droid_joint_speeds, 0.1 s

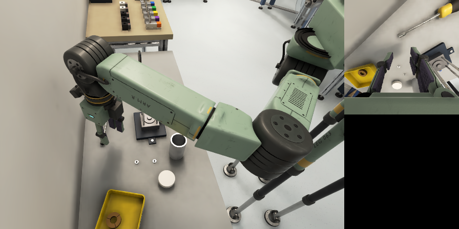R joints -66 100 84 87 80 97 -3, 743 209 91, 0 0 -100, -32 -95 0, 43. Torso joints 602. Base. Camera 575 513 584, 1 -63 -78, -99 -11 8

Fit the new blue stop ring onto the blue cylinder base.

[0.50, 0.02, 0.03, -0.07, -0.02, -0.04, -0.17, 0.64, 0.000, 0.000, 0.000, 0.00]
